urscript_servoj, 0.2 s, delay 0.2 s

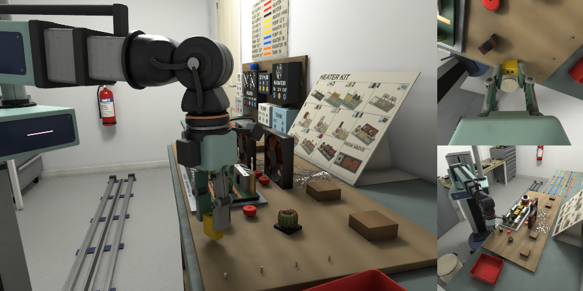R joints -20 85 46 46 0 -84 -55, 567 191 61, 1 0 -100, 97 -26 1, 31. Torso joints 699. Base. Camera 829 -141 276, -58 78 -24, 81 59 -3
servoj([-0.3530, 1.4801, 0.046, 0.046, 0.0004, -1.4713, -0.9555])
rq_move(174)
set_torso([0.699])
set_base([0.000, 0.000, 0.0000])

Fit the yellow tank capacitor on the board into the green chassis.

servoj([-0.4858, 1.6084, 0.025, 0.025, 0.0014, -1.4878, -1.0134])
rq_move(203)
set_base([0.000, 0.000, -0.0001])
